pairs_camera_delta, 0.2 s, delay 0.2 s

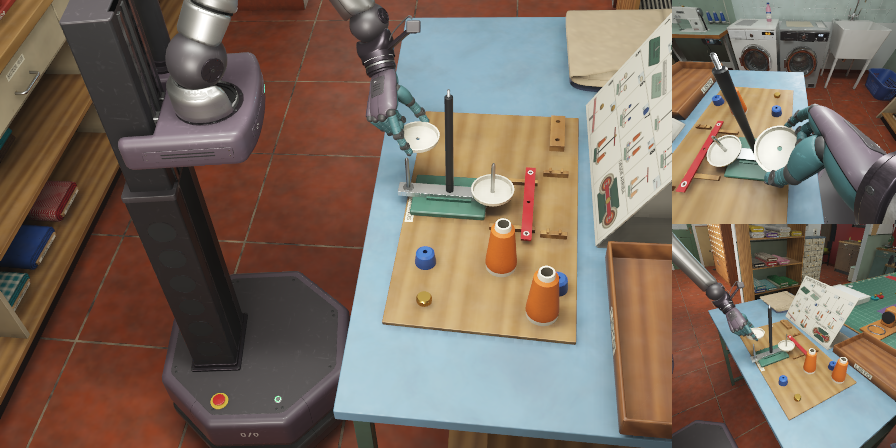R 156 -175 1555, 61 68 40, -40 70 -59, 55, tips 15 -1 124, 15 92 125, 6 45 62, -11 42 56, -22 42 51. Base. Camera 1186, -11 -68 -73

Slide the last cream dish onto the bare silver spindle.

position x=-22 y=+32 z=+4 rotation rx=+0.9 ry=+5.2 rz=+5.8 grip=-15 thumb thumb_x=+1 thumb_y=+13 thumb_z=+1 index index_x=+1 index_y=-12 index_z=+1 middle middle_x=+0 middle_y=-1 middle_z=+1 ring ring_x=+0 ring_y=+0 ring_z=+0 little little_x=+1 little_y=-1 little_z=+1
